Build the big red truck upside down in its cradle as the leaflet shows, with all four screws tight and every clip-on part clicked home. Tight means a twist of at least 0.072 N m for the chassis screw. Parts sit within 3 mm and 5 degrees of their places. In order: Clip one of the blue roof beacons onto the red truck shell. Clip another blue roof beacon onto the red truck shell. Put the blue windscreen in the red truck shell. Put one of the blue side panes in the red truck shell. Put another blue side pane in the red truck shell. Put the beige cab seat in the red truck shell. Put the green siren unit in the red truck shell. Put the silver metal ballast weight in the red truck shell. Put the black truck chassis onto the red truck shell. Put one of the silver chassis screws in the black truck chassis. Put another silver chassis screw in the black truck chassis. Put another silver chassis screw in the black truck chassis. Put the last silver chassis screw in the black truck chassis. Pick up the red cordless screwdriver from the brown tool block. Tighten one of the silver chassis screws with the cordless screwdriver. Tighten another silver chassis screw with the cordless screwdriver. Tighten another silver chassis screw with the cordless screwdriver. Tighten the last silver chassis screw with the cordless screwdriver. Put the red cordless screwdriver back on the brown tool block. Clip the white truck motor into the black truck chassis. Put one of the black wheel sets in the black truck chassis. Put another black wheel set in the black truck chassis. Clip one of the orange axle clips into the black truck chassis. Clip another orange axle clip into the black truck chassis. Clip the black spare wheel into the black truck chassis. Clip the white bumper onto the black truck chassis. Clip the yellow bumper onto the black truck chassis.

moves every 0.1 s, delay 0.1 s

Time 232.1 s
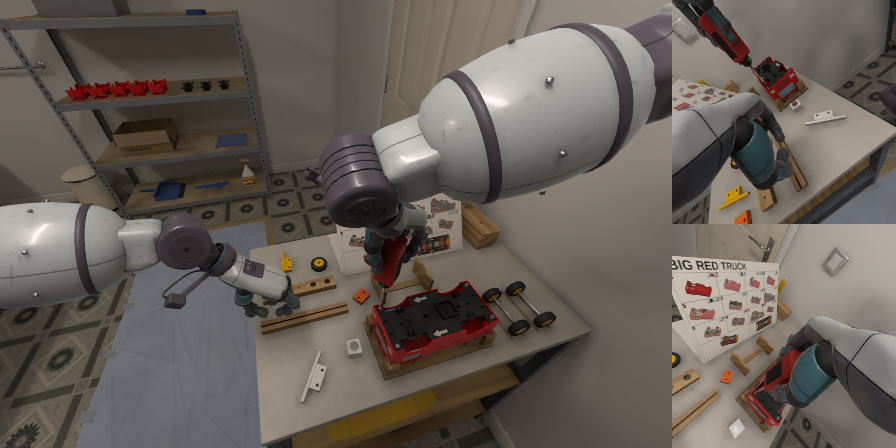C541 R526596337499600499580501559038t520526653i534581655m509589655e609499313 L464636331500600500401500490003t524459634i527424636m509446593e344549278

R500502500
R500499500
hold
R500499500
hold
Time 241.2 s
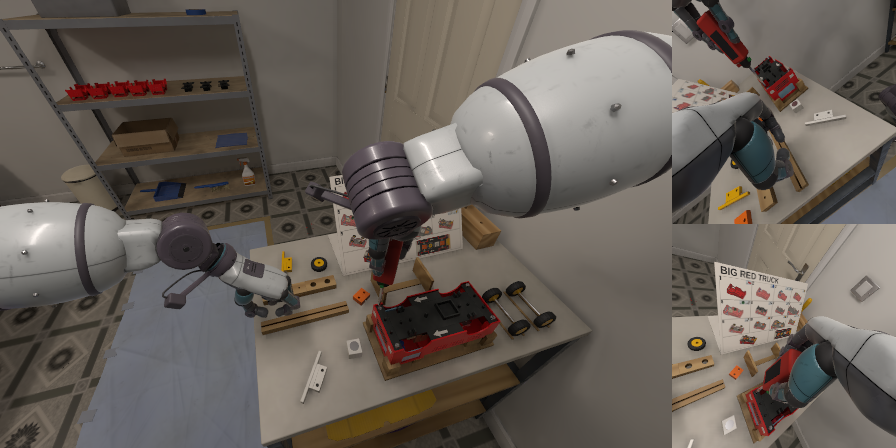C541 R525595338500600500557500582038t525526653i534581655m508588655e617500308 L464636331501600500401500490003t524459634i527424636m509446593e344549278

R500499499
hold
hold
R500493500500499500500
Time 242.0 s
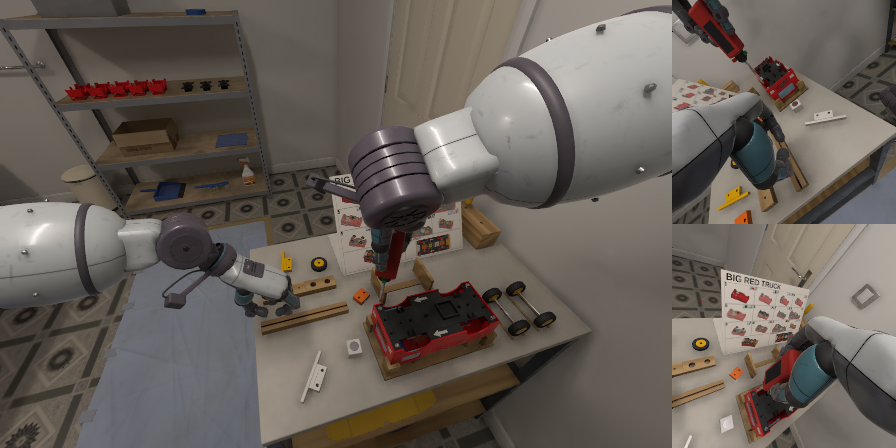C541 R525590337500600499545500589038t523526653i534581655m508589655e623497302 L464636331501600500401501490003t524459634i527424636m509446593e344549277

R504492493500465501500e540509466
R503494494500464501500e541514465
R503497494500464501500e540516464
R502496494500464501500e537516464
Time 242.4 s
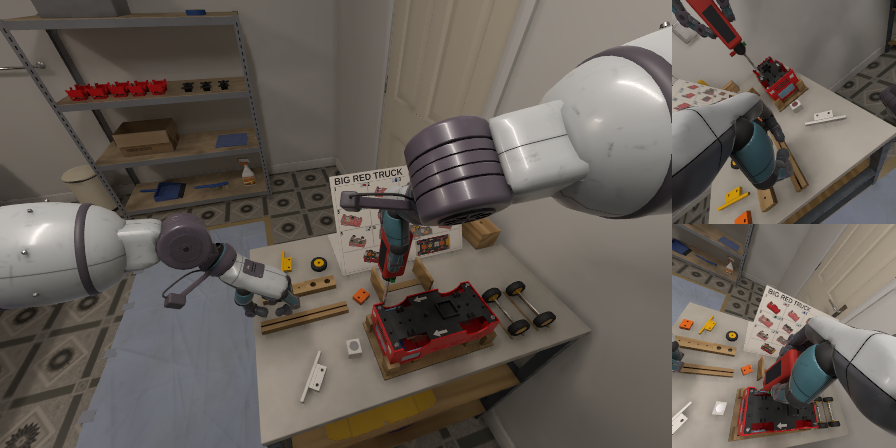C541 R526587334501600499496501600038t522526653i534581655m508589655e639502289 L464636331500600500401500490003t524459634i527424636m509446593e344548278

R502496494500464501500e531514466
R502496494500465501500t500534490e526514470
R503496494500465501500e522512473
R503497494499465501500e518510478
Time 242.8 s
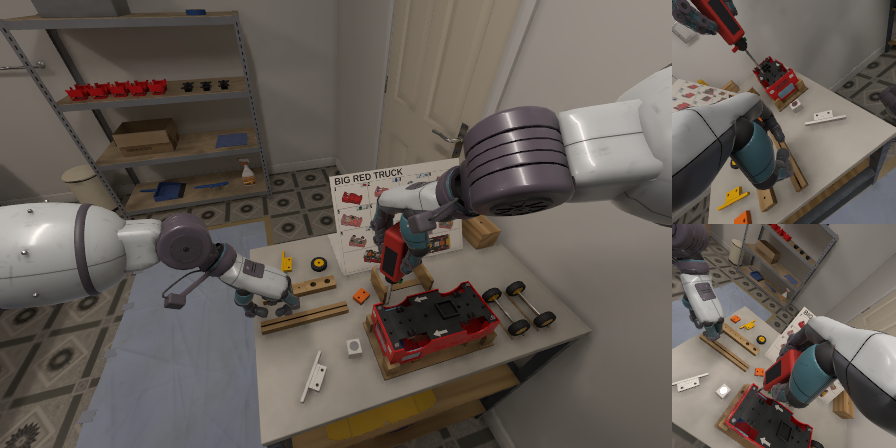C541 R527586332502600500448501585038t521526653i534581655m508589655e650506277 L464636331501600500401501490003t524459634i527424636m509446593e344548278

R502497495499466502500e512508484
R501498495499468502500
R501498496500468501500e507520498
R501498495500467500500e507533505
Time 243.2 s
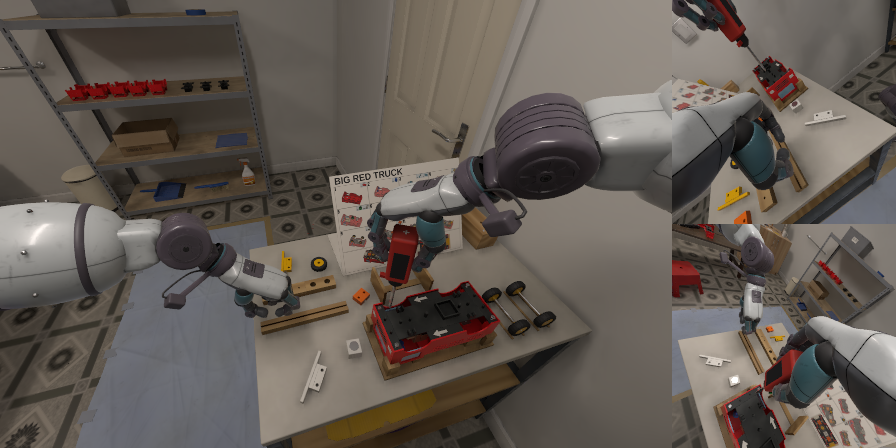C541 R528585329501600500414501551038t520527653i534581655m508590655e654511273 L464636331500600500401500490003t524459634i527424636m509446593e344548277

R502500494499466500500e502532510
R503500494498465501500t504533491m500483494e497523513
R501499494498465501500e491514518
R500499494499465500500e488508521
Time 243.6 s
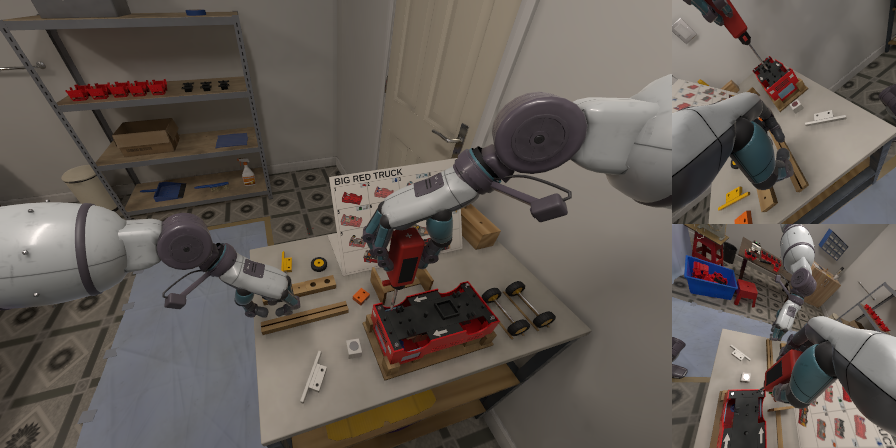C541 R528585327501600501400501503038t520526653i534581655m508590655e653522278 L464636331500600500401500490003t524459634i527424636m509446593e344549278

R500499494499464500500e485506524
R501500494499464499500e483505526
R502500494499464499500e481504527
R501500493499464499500e481505527
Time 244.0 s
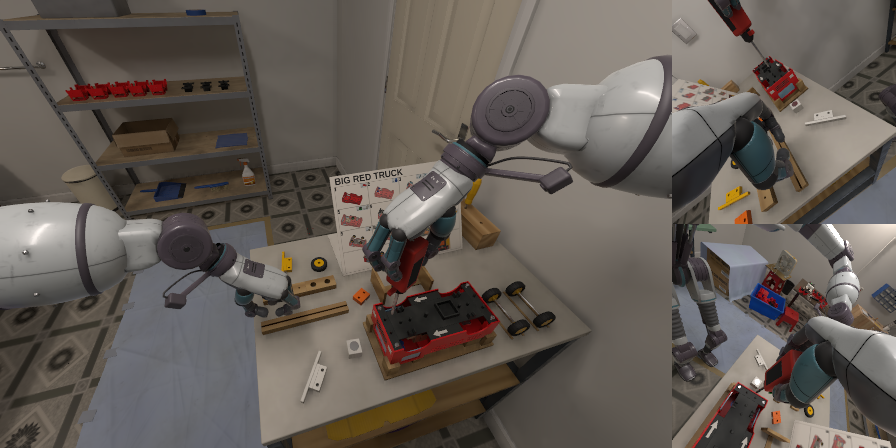C541 R529585324500600502411501454038t520526653i534581655m508589655e647524287 L464636331500600500401500490003t524459634i527424636m509446593e344549278

R501499493499465499500e477503528
R501500493499465499500e475501528
R501500493499464499500e476499526
R501500494499464499500e475500526
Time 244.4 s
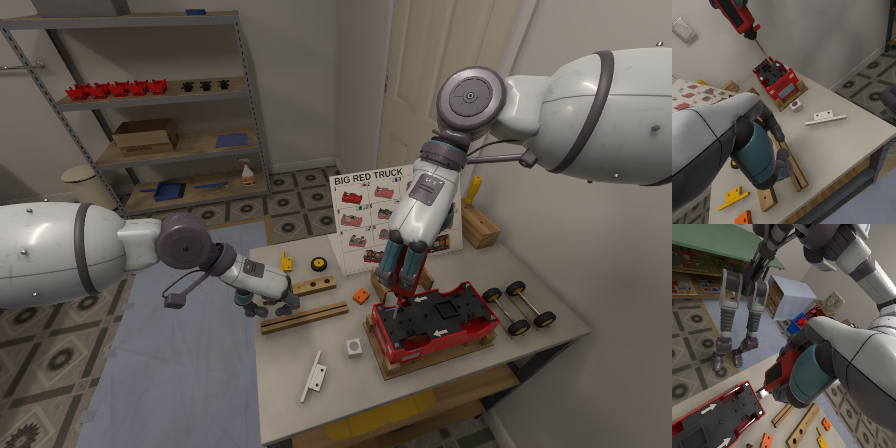C541 R530585322500600501445501416038t520526653i534581655m508589655e639525297 L464636331500600500401500490003t524459634i527424636m509446593e344548278

R501500493500464499500e475499524
R501502493500464499500e475494522
R501501493500464499500e474488520
R501502493499464498500e474492520
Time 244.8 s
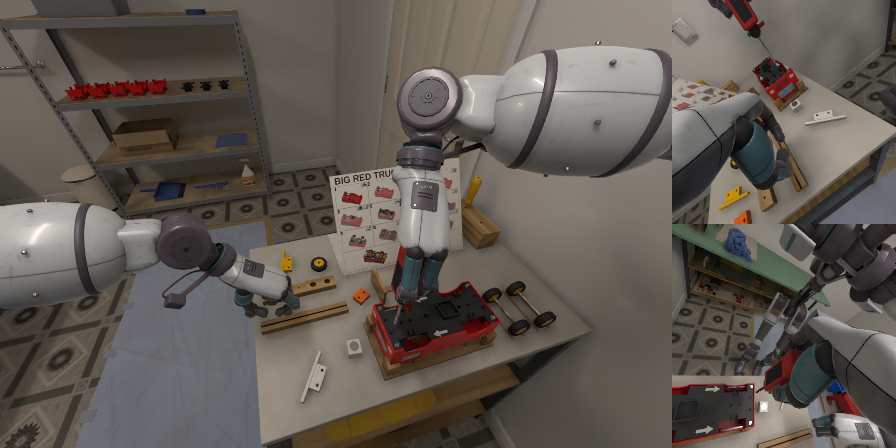C541 R531586319499600501494501400038t520526653i534581655m508589655e629523306 L464636331500600500401500490003t524459634i527424636m509446593e344548277

R501502493500464498500e477497518
R501503493500464499500t505534490e477495516
R501504493500465499500e476477512
R501505493500467499500e474462508
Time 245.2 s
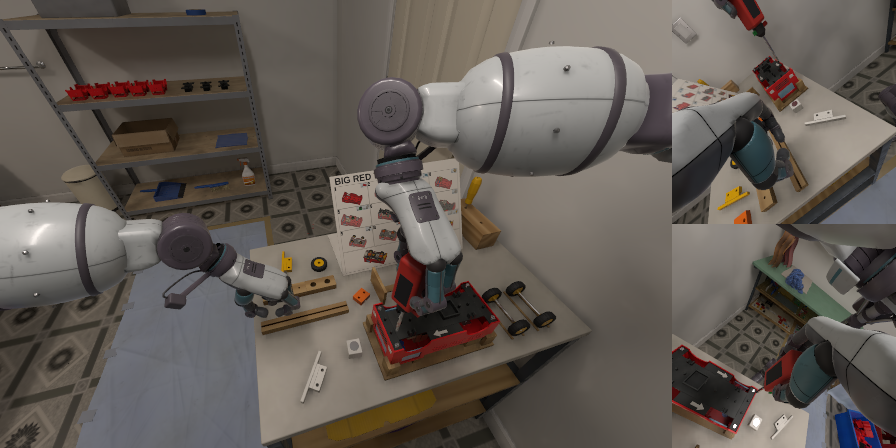C541 R532588316499600500544501410038t521526653i534581655m508589655e620519312 L464636331500600500401500490003t524459634i527424636m509446593e344549277

R501507495500474499500e479468505
R501508496500482499500e487485504
R501509498
R501507500
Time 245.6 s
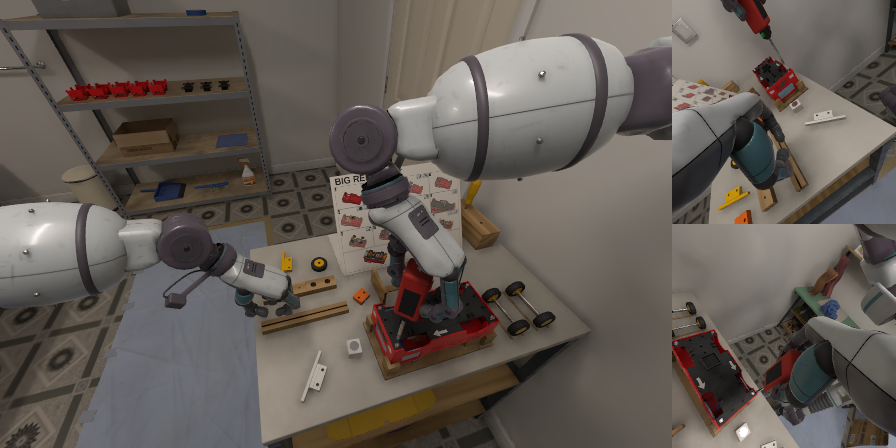C541 R532591315500600500571500430038t521526653i534581655m508589655e615512314 L464637331501600500401501490003t524459634i527424636m509446593e345549278

R500504501
R500502500
hold
hold
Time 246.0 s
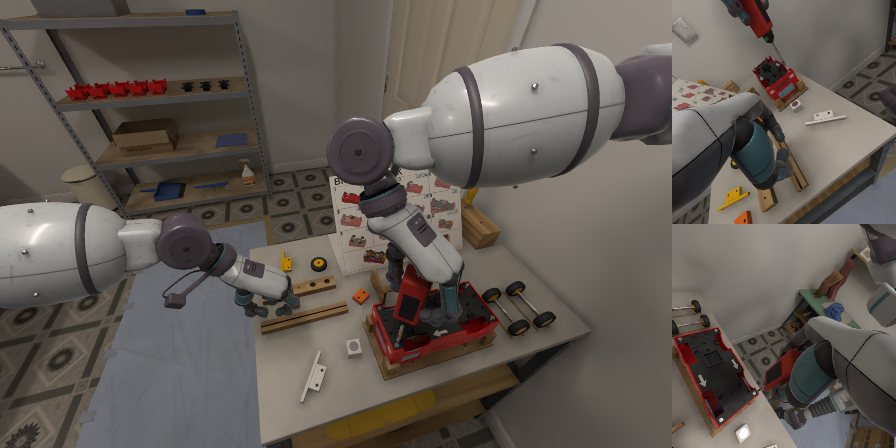C541 R532593315500600500571500430038t521526653i534581655m508589655e614513314 L464636331500600500401500490003t524459634i527424636m509446593e344549278

hold
hold
R500500500
R500502500
R500503500
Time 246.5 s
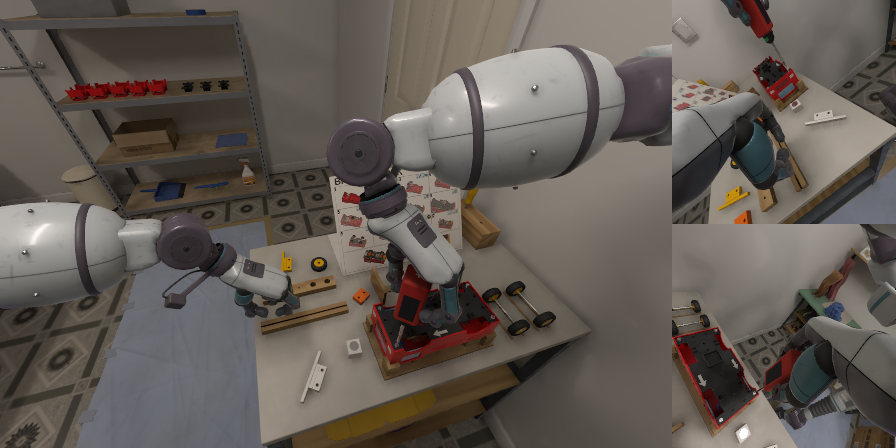C541 R532594315500600500571500430038t521526653i534581655m508589655e614513314 L464636331500600500401500490003t524459634i527424636m509446593e344549278

R500503500
R500503500500499500500
R500503500
R500502500
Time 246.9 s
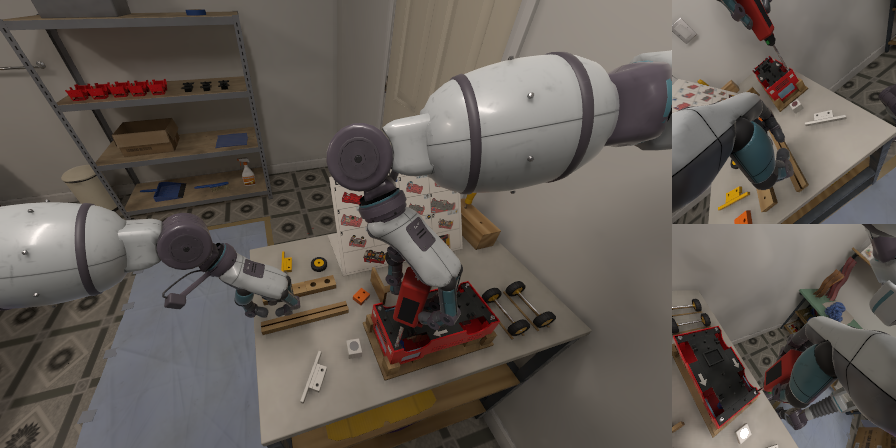C541 R532596315500600500572500430038t521526653i534581655m508589655e614514315 L464636331500600500401500490003t524459634i527424636m509446593e344549278

R500502500
R500502500
R500502500
R500499500
hold
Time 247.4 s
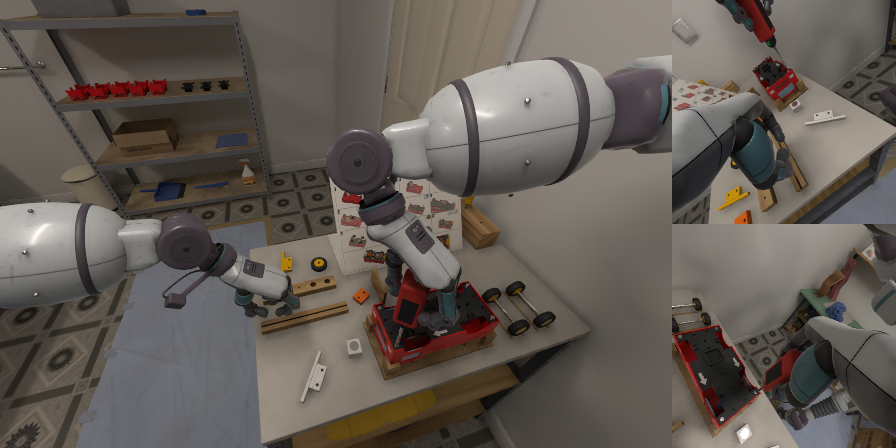C541 R532596315500600500572500430038t521526653i534581655m508589655e614515315 L464636331500600500401500490003t524459634i527424636m509446593e344549278

hold
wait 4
R500501500500501500500
R500503500
R500504500
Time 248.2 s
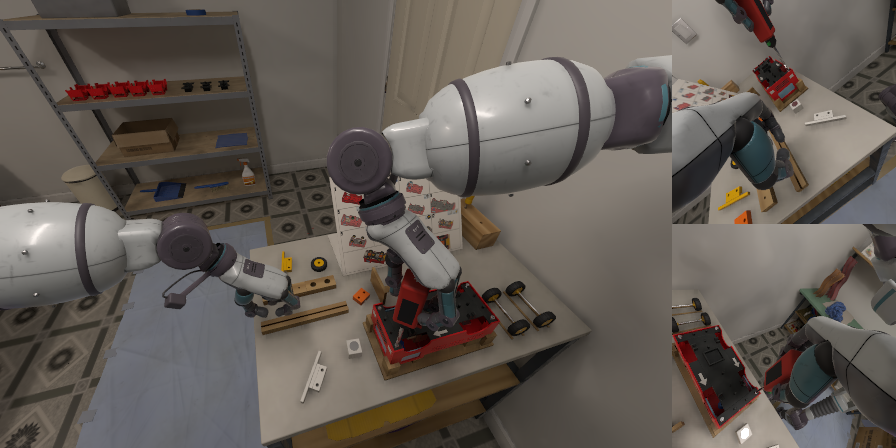C541 R532597315500600500571500430038t521526653i534581654m508589655e614515315 L464636331500600500401500490003t524459634i527424636m509446593e344549278

R500504500500501500500
hold
hold
R500504500500501500500
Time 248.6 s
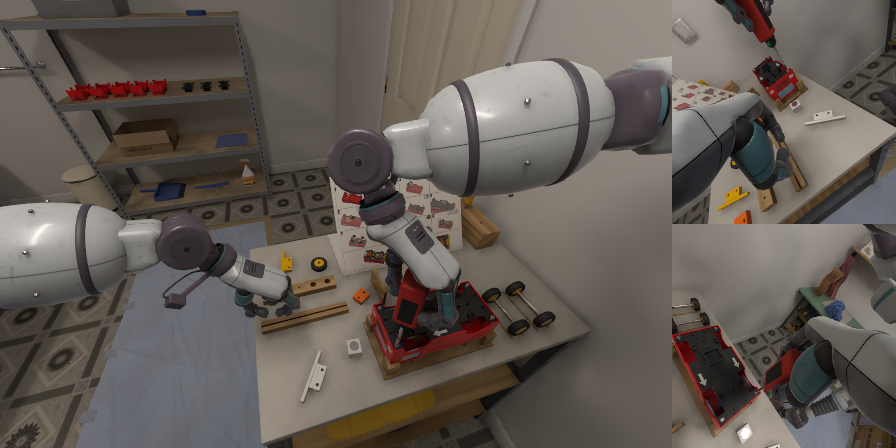C541 R532597315500600500571500429038t521526653i534581654m508589654e615515315 L464636331500600500401500490003t524459634i527424636m509446593e344549278

hold
R500503500
R500503500500501500500
hold
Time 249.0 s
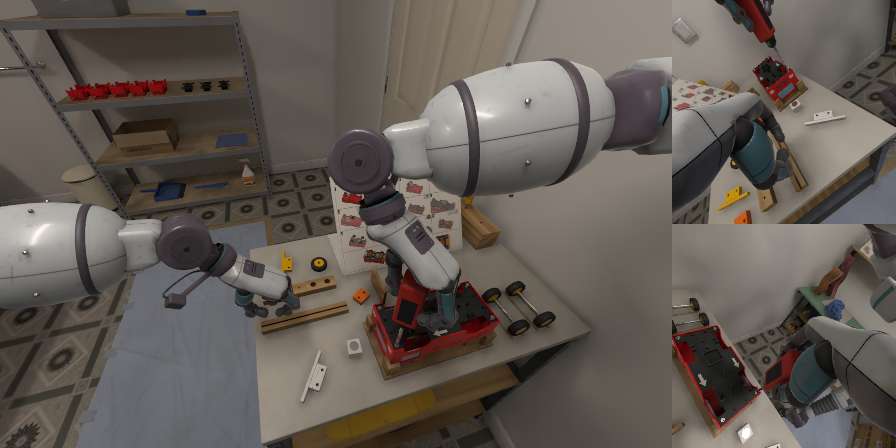C541 R532597315500600501570501428038t521526653i534581654m508589654e615515315 L464636331500600500401500490003t524459634i527424636m509446593e344549278

hold
R500504500499501500500
hold
R500503500500501500500
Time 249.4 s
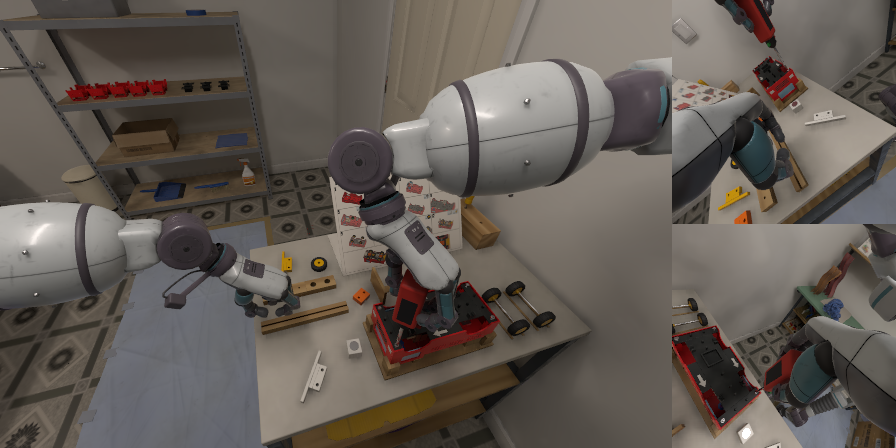C541 R532597315500600500569500427038t521526653i534581654m508589654e615516315 L464636331500600500401500490003t524459634i527424636m509446593e344549278

hold
R500504500
R500504500500501500500
hold
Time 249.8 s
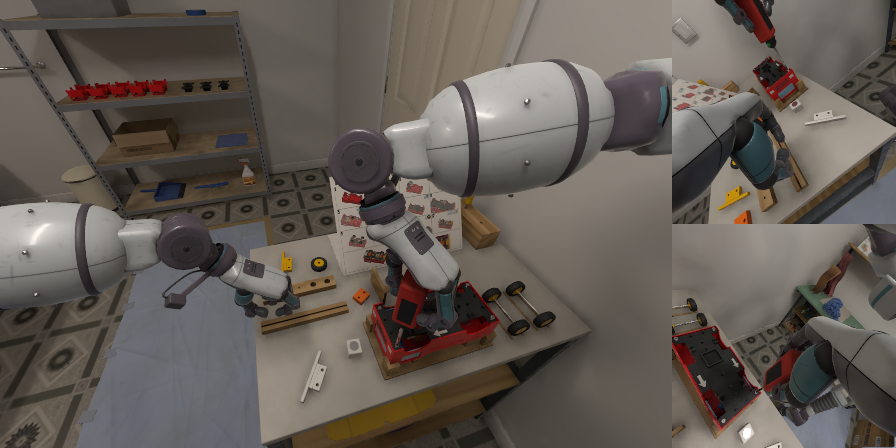C541 R532597315500600501568501427038t521526653i534581654m508589654e615516315 L464636331500600500401500490003t524459634i527424636m509446593e344549278

R500503500
R500503500499501500500
hold
R500504500500501500500
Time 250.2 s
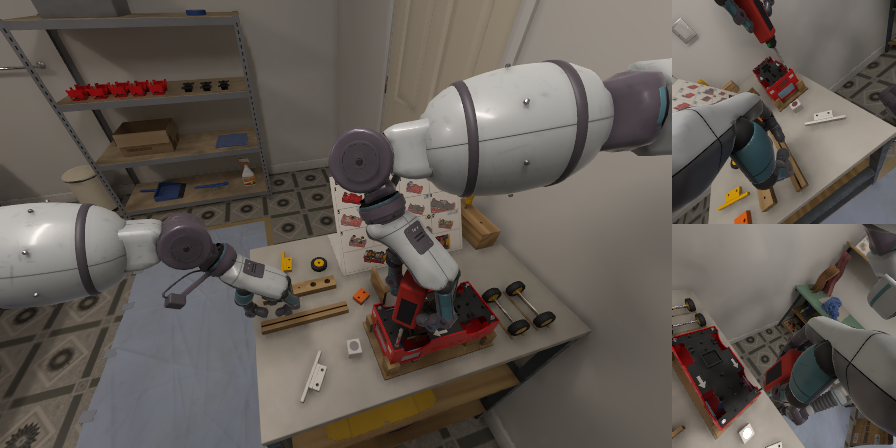C541 R532597315500600500567500426038t521526653i534581654m508589654e615516315 L464636331500600500401500490003t524459634i527424636m509446593e344549278

hold
R500504499500501500500
hold
R500503500
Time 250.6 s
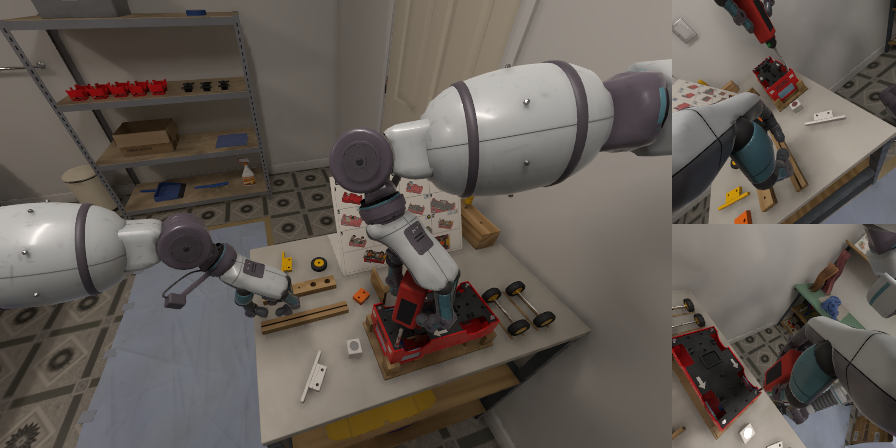C541 R532597315500600501567500425038t521526653i534581654m508589654e615516315 L464636331500600500401500490003t524459634i527424636m509446593e344549278

R500503500500501501500
hold
hold
R500503500499500500500
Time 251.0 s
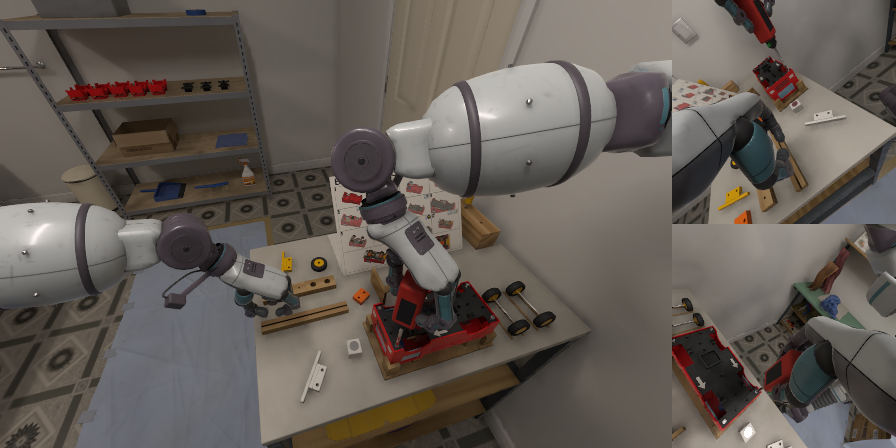C541 R532597315500600501566501425038t521526653i534581654m508589654e615516315 L464636331500600500401500490003t524459634i527424636m509446593e344549278

hold
hold
hold
hold
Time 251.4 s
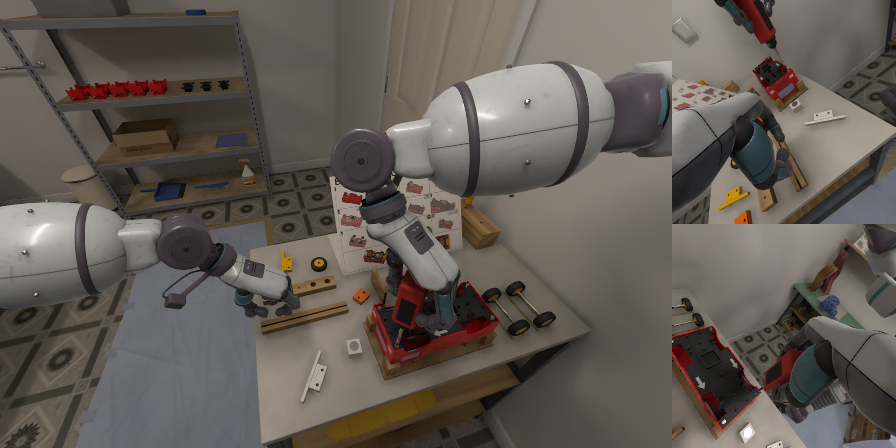C541 R532597315500600500566500425038t521526653i534581654m508589654e615516315 L464636331500600500401500490003t524459634i527424636m509446593e344549278

R500504500t503534490i497483495
R500504500500501500500
hold
R500504500500501500500
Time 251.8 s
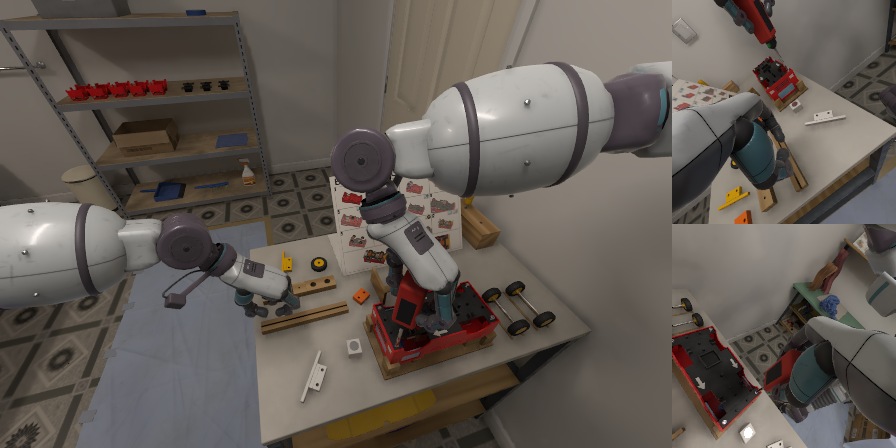C541 R532597315500600501565500424038t521526653i533581655m508589654e616516315 L464636331500600500401500490003t524459634i527424636m509446593e344549278

hold
hold
R500503500500501500500
R500504500
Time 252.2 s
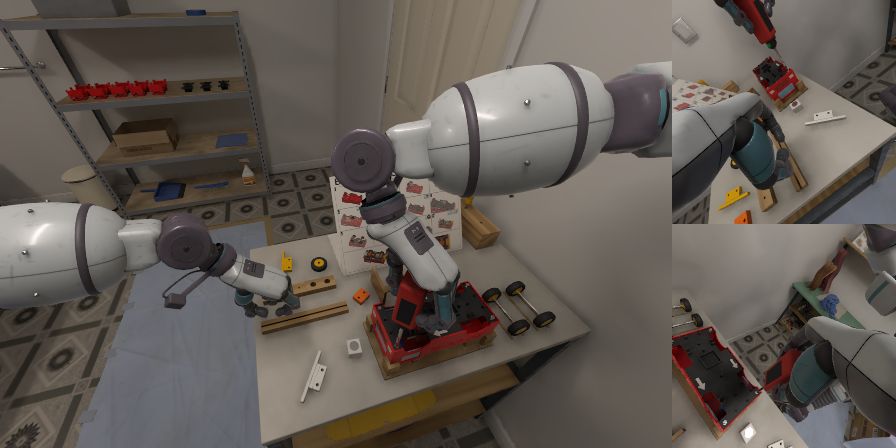C541 R532597315500600501565500424038t521526653i533581655m508589654e616516315 L464636331500600500401500490003t524459634i527424636m509446593e344549278

hold
R500504500500501501500
hold
R500504500499501500500
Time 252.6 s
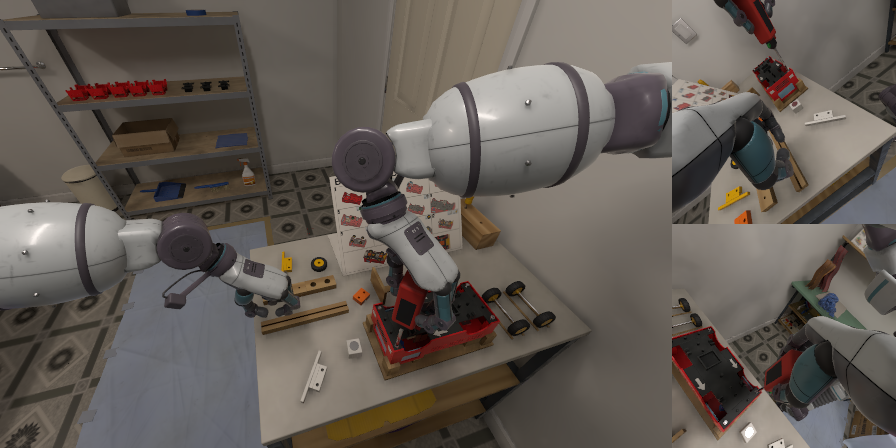C541 R532598315500600501564501423038t521526653i533581655m508589654e616517314 L464636331501600500401500490003t524459634i527424636m509446593e344549278

hold
R500503500500501500500
hold
R500503499500502500500
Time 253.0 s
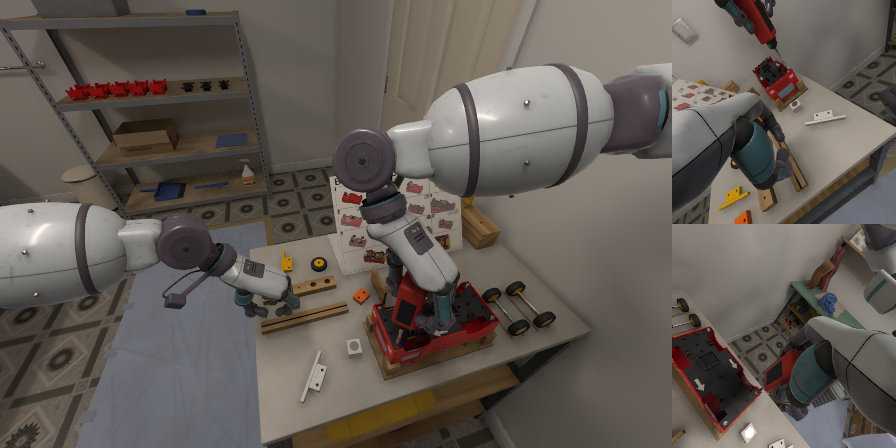C541 R532598315500600501563500423038t519526653i533581655m508590654e616517314 L464636331501600500401500490003t524459634i527424636m509446593e344549278

R500504500
R500499500500500500500
R500499500t511534490i498485495m500482494
hold
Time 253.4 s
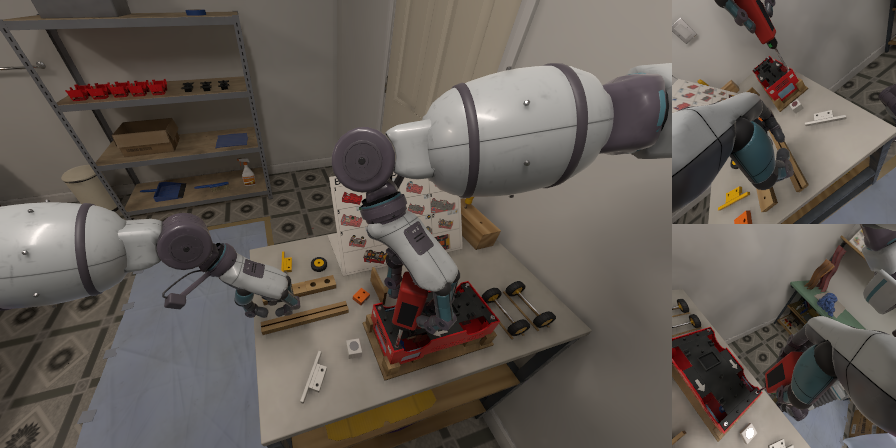C541 R532598315501600500564500423038t512527652i534579654m510591655e615517314 L464636331500600500401500490003t524459634i527424636m509446593e344549277

Rt516534491m499481494
hold
Rt517535491
hold
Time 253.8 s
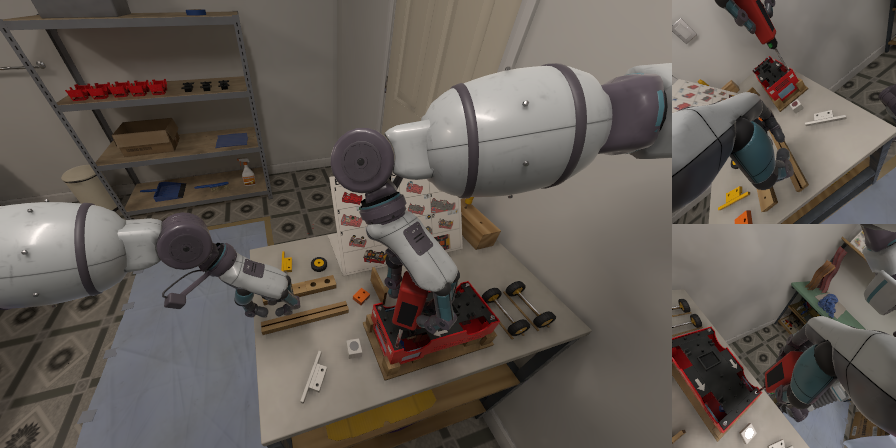C541 R532598315500600500564500423039t517526653i534580654m510590655e616517315 L464636331500600500401500490003t524459634i527424636m509446593e344549278

hold
hold
R500500500500499500500
R500500500500494500500
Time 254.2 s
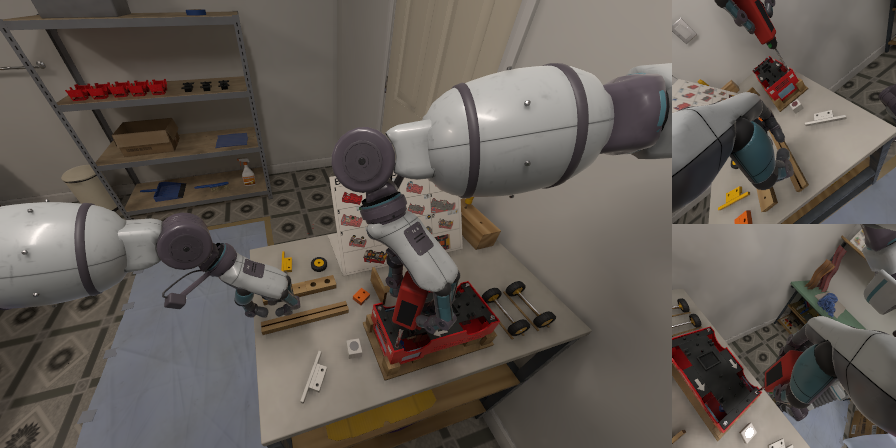C541 R532598315500600501565500424039t519526653i534580654m510590655e616517315 L464636331500600500401500490003t524459634i527424636m509446593e344549278

R501500500500490500500t512535490i497483495m499482494
R501500500500488500500e494494502
R501500500500487500500e491483501
R500499500500503500500e501504500
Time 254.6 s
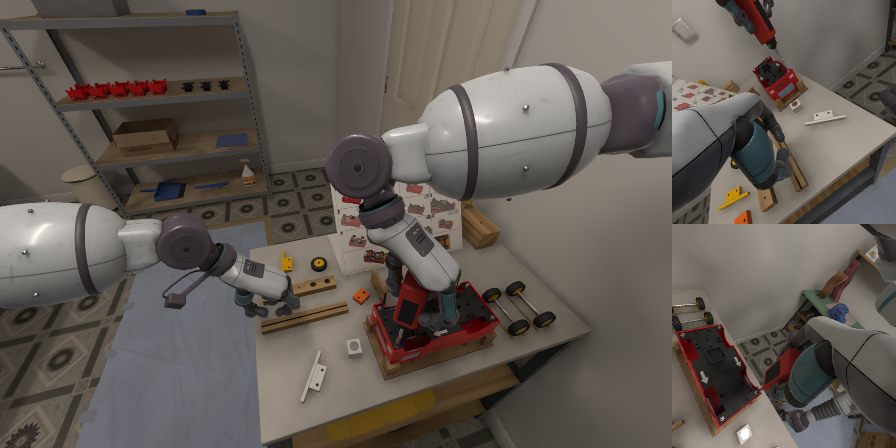C541 R532598315500600500577500436038t526526653i535582655m509588654e613514315 L464636331500600500401500490003t524459634i527424636m509446593e344549278

Rt503535489m499485494e506511499
hold
hold
hold
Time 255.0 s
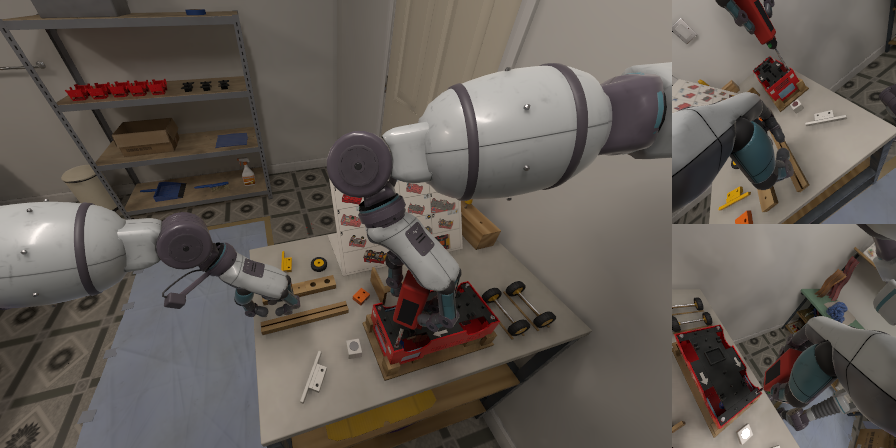C541 R532598315500600500572500431038t523526653i535581655m508589654e614517315 L464636331500600500401500490003t524459634i527424636m509446593e344549278

hold
R500499500500500500500
R500499500500495500500e496489500
R500499500500491500500e492480500
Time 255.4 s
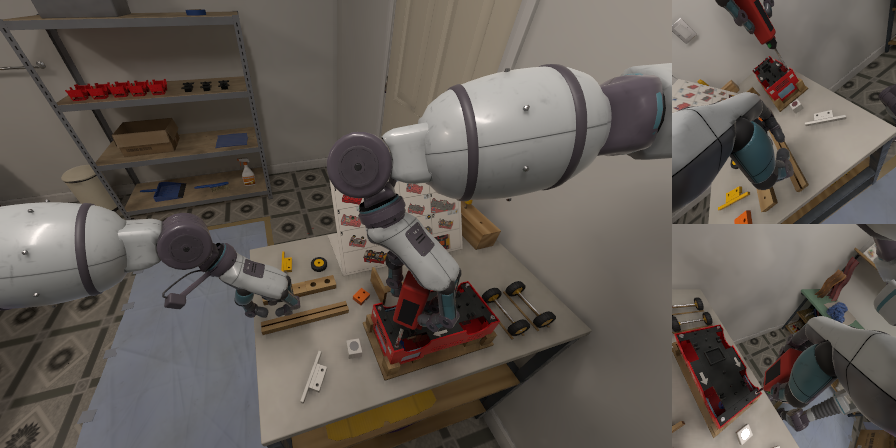C541 R532598315500600500574500433038t524527653i534582655m508589654e614515315 L464636331500600500401500490003t524459634i527424636m509446593e344549278

R500499500500503500500t504534490e501506500
Re508515499
hold
hold
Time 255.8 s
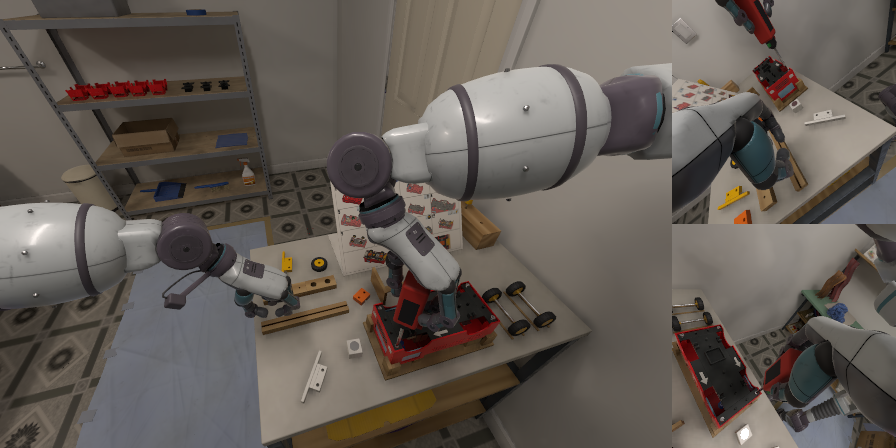C541 R533598315500600500573500432038t524527653i534582655m508589654e614517315 L464636331500600500401500490003t524459634i527424636m509446593e344549278

Rt503534490m501484495
hold
R499499500500499500500
R500499500500492500500e493488501
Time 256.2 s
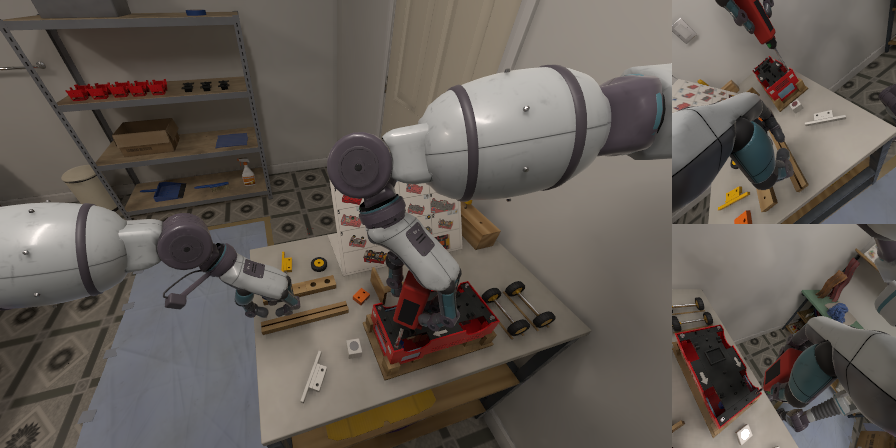C541 R533598315500600500573500432038t524527653i535582655m509589655e615517315 L464637331500600500401500490003t524459634i527424636m509446593e344549278

R500499500500488500500e489480501
R500499500500491500500
hold
R500497500501499500500
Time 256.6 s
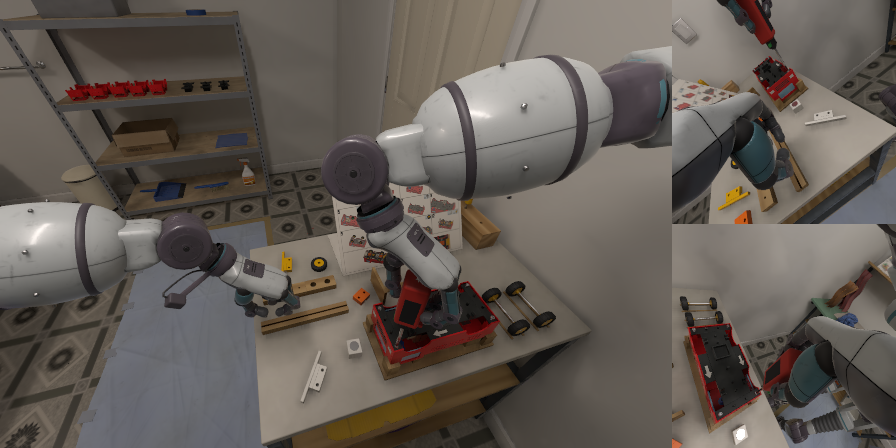C541 R533598315500600500581500441038t524527653i535582655m509589655e612512316 L464636331501600500401501490003t524459634i527424636m509446593e345549278

R500494500e498494499
R500493500t501534490i496481494e499492498
R500493499
hold
